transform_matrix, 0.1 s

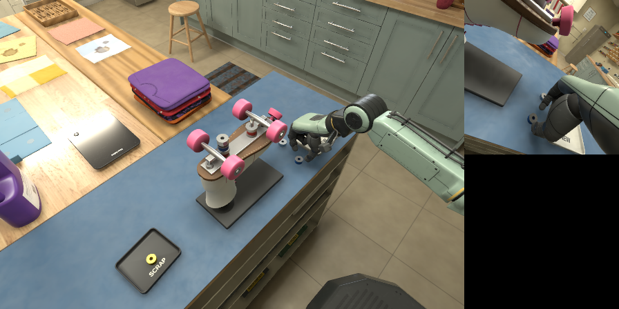R 552 -35 48, 0 0 -100, 99 -11 0, 18, tips 19 30 149, 20 82 150, 8 53 90, -13 48 80. Camera 269 484 704, 49 -42 -76, -68 -74 -3
matrix: 0.111 0.994 0.003 0.552 0.994 -0.111 -0.001 -0.035 -0.001 0.003 -1.000 0.048; gripper: 0.018; thumb: 0.019 0.030 0.149; index: 0.020 0.082 0.150; middle: 0.008 0.053 0.090; ring: -0.013 0.048 0.080

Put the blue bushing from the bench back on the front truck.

matrix: 0.111 0.994 0.002 0.553 0.994 -0.111 -0.001 -0.034 -0.001 0.002 -1.000 0.031; thumb: 0.020 0.030 0.149; middle: 0.007 0.053 0.090
